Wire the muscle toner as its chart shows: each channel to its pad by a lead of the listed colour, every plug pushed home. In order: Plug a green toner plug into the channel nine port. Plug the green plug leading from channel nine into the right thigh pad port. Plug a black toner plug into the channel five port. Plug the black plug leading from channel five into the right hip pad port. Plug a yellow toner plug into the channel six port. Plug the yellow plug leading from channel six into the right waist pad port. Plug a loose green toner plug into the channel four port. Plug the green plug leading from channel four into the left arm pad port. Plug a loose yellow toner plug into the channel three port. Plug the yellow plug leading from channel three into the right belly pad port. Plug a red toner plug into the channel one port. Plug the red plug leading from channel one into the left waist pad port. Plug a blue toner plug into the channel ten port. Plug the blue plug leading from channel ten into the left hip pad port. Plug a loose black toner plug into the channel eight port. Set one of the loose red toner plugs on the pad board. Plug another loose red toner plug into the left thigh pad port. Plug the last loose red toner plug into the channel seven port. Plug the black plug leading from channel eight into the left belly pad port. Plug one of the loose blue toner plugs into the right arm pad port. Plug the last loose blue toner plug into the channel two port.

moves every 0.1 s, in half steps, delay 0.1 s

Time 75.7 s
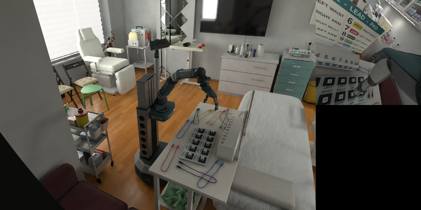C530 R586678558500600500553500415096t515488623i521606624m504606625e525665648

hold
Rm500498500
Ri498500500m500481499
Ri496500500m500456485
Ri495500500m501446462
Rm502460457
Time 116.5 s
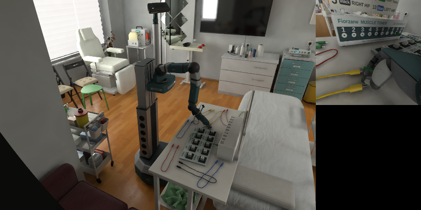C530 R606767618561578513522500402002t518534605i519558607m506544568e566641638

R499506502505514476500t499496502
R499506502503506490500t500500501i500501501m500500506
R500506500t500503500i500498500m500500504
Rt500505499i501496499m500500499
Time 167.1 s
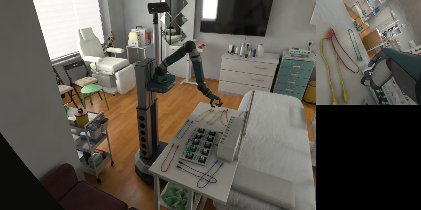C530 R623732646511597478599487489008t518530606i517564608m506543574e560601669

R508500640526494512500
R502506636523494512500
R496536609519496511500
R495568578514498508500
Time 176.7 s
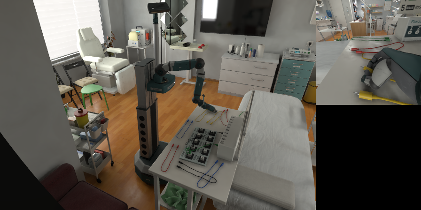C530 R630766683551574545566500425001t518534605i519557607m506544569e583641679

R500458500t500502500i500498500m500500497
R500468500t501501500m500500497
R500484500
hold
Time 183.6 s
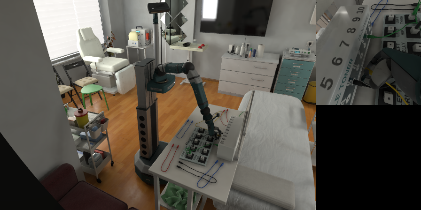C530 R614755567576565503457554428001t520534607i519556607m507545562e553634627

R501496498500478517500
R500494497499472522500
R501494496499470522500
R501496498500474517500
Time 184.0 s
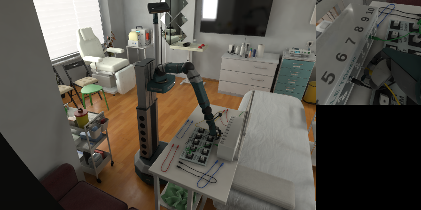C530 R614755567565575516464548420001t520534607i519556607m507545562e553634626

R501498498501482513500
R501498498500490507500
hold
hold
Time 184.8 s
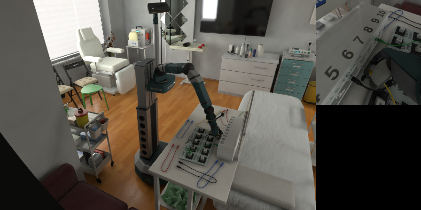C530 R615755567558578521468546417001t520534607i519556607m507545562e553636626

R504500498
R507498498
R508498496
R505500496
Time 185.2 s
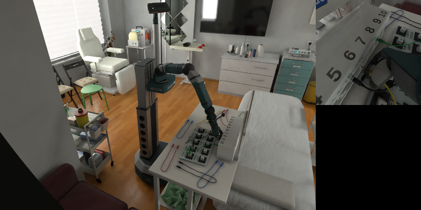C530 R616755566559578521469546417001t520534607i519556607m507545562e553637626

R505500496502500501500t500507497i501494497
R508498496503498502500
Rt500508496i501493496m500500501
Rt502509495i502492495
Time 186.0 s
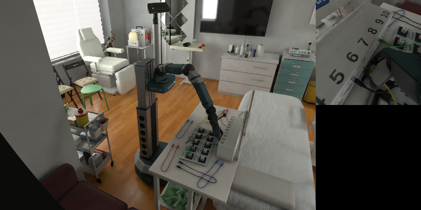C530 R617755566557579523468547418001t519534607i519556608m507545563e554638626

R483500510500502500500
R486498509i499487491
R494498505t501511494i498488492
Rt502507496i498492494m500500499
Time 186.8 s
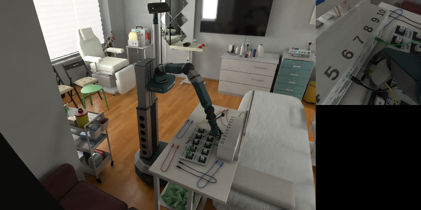C530 R614755567558579522468547418001t520534607i519556608m507545562e553635626

R497500500
R483496517t500505498i500496498
R464490535t500504498m500500501
R452474552493492500500i501497499
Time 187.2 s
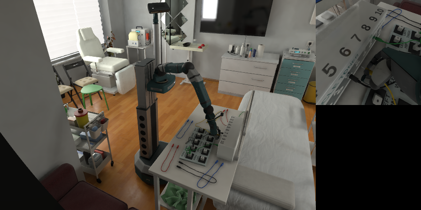C530 R611754571558579522468547418001t519534607i519556608m507545562e552631627

R450456558486480499500
R484434535473466500500i501497498m500500501
R529420501462452502500i500496498
R557414480455446504500t500505497i500495497
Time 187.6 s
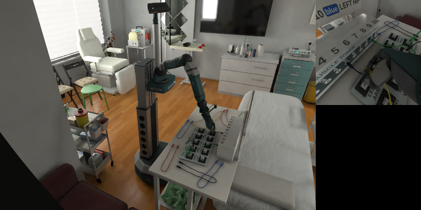C530 R607741577553583519489529405001t519534607i519556608m507545563e548617632

R567416470454448506500t500504498i500496498m500500499
R574432457462460504500t499503498i500498498m500499500
R579454447473474503500m500499501
R576482441486486502500i501497498m500499502
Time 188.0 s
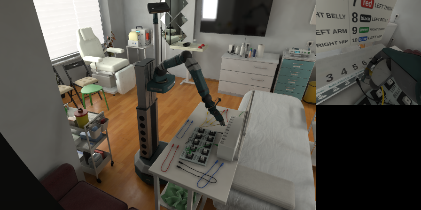C530 R622727568545589510518502402001t519534607i519557607m507544564e550616634

R564504443t500504498m500500501
R541524461i501496498
R519538481t501505498i501495498m500501499
R505542494t501506497
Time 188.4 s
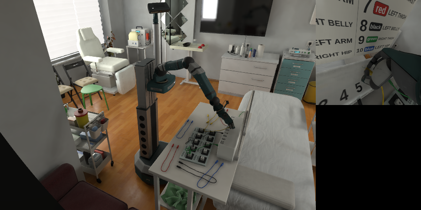C530 R631731559544589510520501402001t519534607i519557607m507544564e554627631

R501538498498500499500t500504498i500496498
R500524500t500502499i500499499
Rt500499500i500501500m500499501
Rt500497501i500503500
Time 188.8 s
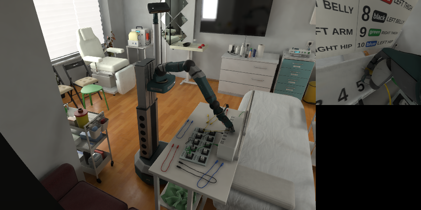C530 R631735559544589509521500402001t519534606i519557607m507545564e555631630

Rt500494501i500505500
hold
Rt499499499i499504500m500500501
R500500500m500500505
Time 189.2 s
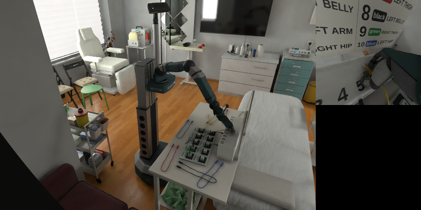C530 R631736559544589509520500402009t519529607i519562607m507544565e555631630

R498500499m500500506
R494506498500502500500m500500506
R490510497t499504500i500497500m500500505
R491508498t499502499i500498499
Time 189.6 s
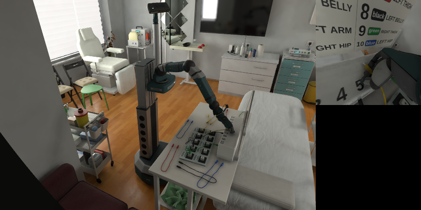C530 R630736559545589509520500402007t519531606i518563607m507544572e555631629

R494508501t499504499i500497499m500500499
Rt499505498i501496498m500500497
Rm500500497
Rm500500497
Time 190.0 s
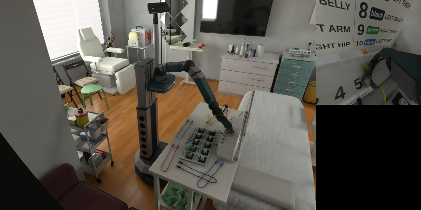C530 R630737559545589509520500402001t519535604i519560606m507544571e554631629

R500506500501502498500i500497500m500500497
R500506500502512487500i500496500m500500497
R499506502504522471500t500503500m500500497
R499508502504528461500
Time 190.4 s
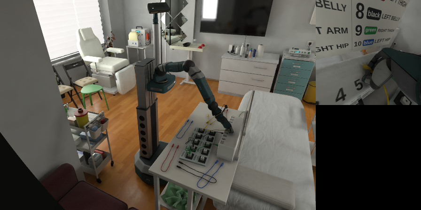C530 R630736558554584505512499401001t518535605i518559607m507544567e554631629

R499508502505528456500m500500498
R499508502503518470500t500501500i500499500m500500501
R499508502t500499500i500501500
R499508502501502498500t500498500i500502500
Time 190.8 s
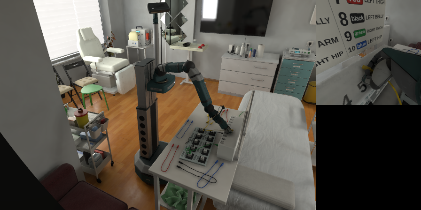C530 R630736558571571498498499400001t518535605i518559607m507544567e555633629

hold
hold
Rt499499501i499501501m499500507
Rt500502501i500499501
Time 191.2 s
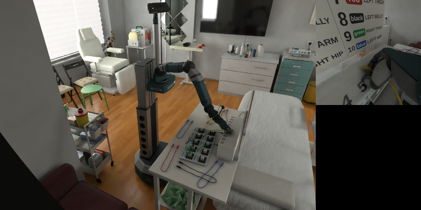C530 R630736558571571498498499400002t518534605i519560606m506543568e555633628

Rt499504500i500497500m500500502
Rt500505499i501496499m500500497
Rt500505498
Rm500500497
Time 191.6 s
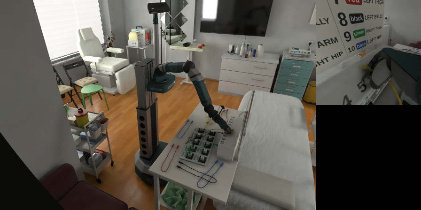C530 R630736558571571498498499400000t519536605i519559607m506543569e555633628

R502504501i500496499m500500497
R502492501m500500497
R502476501
R500460500m500500497
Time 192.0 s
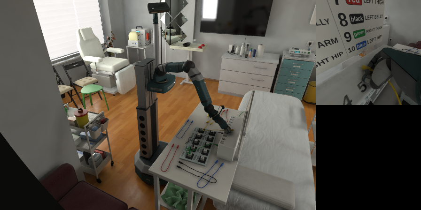C530 R630734558571571499498500400000t518536606i518559607m506543566e554631629

R500458500t499502499i500498499m500501498
R500474500t499501500m500501499
Rm500501501
Rt500502499m500500502
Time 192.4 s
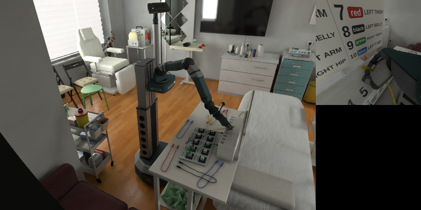C530 R630728558571571499498500400001t518535606i518559607m506544564e553627630

Ri500499500m500500502
hold
R499500502503502500500t500503498i500498499m500500501
R483502510514508501500t501505498i501495498
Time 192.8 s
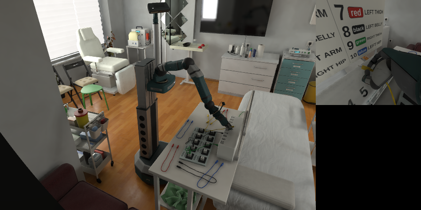C530 R630728558571570499498501400001t518535606i518559608m506544566e553627630

R463504520529516501500t501506498m500500498
R441508529544528500500t501506497i501495497
R427512538555538503500t501507497i501494497m500501498
R422518545558544506500t501508496i501492496m500501498
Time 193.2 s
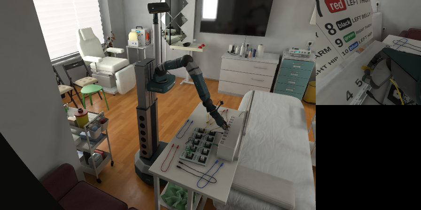C530 R619730565571570506479530407000t518536606i518558607m506544564e549619632

R425524544556544509500t501509495
R447554531540532507500t501511494i502490495
R475584514521518505500i502489494
R500590500i502490495
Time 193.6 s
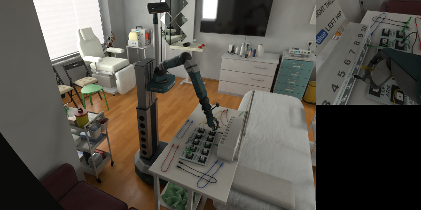C530 R608741572570570509457553427000t518537606i518558607m506545563e549620630

R513576492t501507497i501494497
R517556490500498500500
R518540489t501509496i501492496
R512522491t502510494i502491495
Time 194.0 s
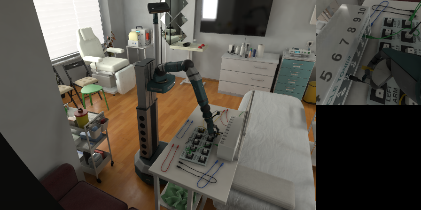C530 R612754570570571510457553427000t518537606i518558607m506545563e552632627

Rt501507496i501494497
R498500499t501505498i501496498
hold
hold
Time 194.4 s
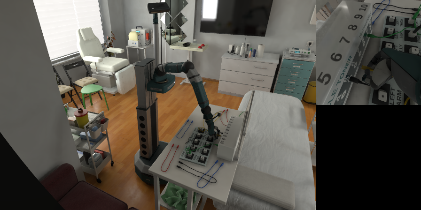C530 R612755569570571510457553427000t518536606i519558607m506545563e553633627

R504498498
R508498496
R508498496
R505498496
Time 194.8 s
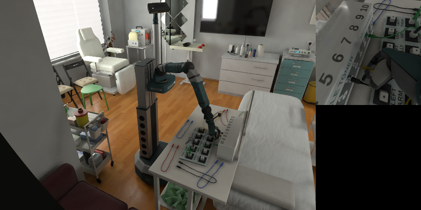C530 R613755569570571510457553427000t518536606i519558607m506545563e553633627

R504500498
R504500498
R505500496500498500500
R505500496
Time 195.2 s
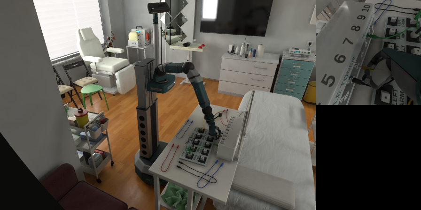C530 R614755568570571511457553427000t518536606i519558607m506545563e553634627

R507500498498502499500
R508500496500504497500
Rt502506497i501494497
Rt502507496i501493497
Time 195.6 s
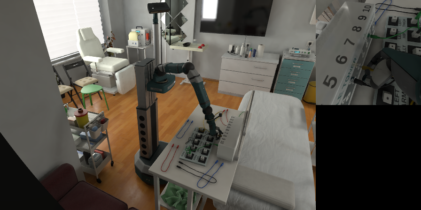C530 R615755567571570510457554428000t518537606i519558607m506545563e553635627

Rt502509495i501492496
Rt502510495i501491496
R504500498t503513493i503488494
R510498497500498500500t503517489i503484490
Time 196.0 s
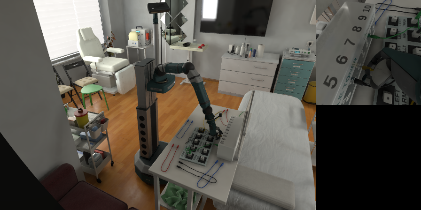C530 R615755567571570510457554428000t518537606i520558607m506545563e553635627

R518496496t503518489i502483489
R524494495i499482488
R526494492i502482488
R522496491t505517490
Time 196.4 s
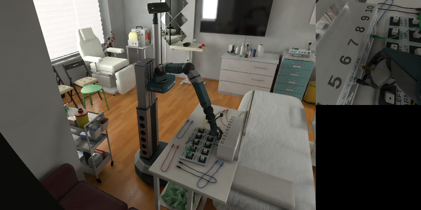C530 R617754567571570510457554428000t516538605i519559608m506545563e554636627

R518496493
hold
hold
R504498498t505513493i503485491
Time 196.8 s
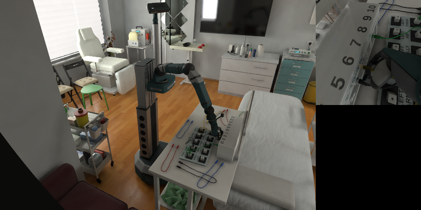C530 R618755567571570510457554428000t516538605i518559608m506545563e554636627

R497500500500500500500t504510496i502489494
R496500502t504507497i502491495
R495498504t503506498i501492496
R495498504t502505498i501494497
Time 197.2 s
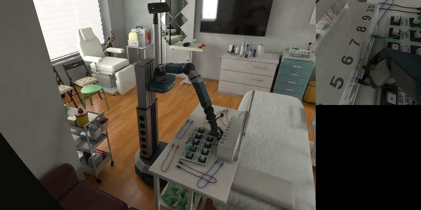C530 R618755567571570510457554428000t519537605i519559608m506545563e554636627

R495500504t502504499
Ri501495497
Rt501503499
Ri501496498
hold
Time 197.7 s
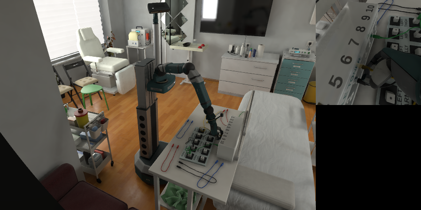C530 R617755567571570510457554427000t520537606i518559608m506545563e554635627

hold
Rt500501499i500498499
R500500500t499500500i500499500
R497498500t500498500i500502500
R493494500500502500500t500496500i499504499
R477482501500504500500t500495501i499504499
R464462501500506500500t500497501m500500501
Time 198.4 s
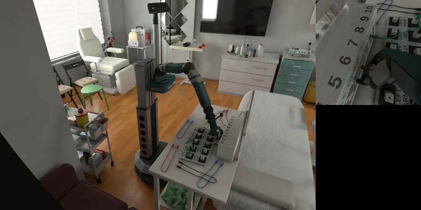C530 R615753567571570510456554428006t519533606i518563608m506545563e553633627

R460432503t499498500m500499505
R467412511m500500506
R490414540495486504500t499499499m500500506
R514430572488466509500t499499500m500500506
